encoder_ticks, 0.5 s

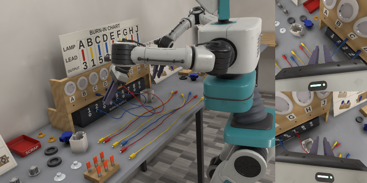R joints 110 38 -118 118 66 -85 -51, 501 -239 921, 44 -34 -83, -71 -70 -9, 20. L joints 101 28 -106 97 -114 84 -61, 581 175 925, 46 27 -85, 69 -71 15, 20. Torso joints 333. Base. Camera -138 1121 1393, 47 -81 -35, -88 -46 -11
3304,2478,705,3388,2804,1083,1464,20,3193,2363,841,3148,755,2998,1349,20,333,0,0,2048

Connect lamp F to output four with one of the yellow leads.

3261,2489,665,3368,2835,1017,1619,20,3147,2373,800,3079,771,3086,1479,20,334,0,0,2048
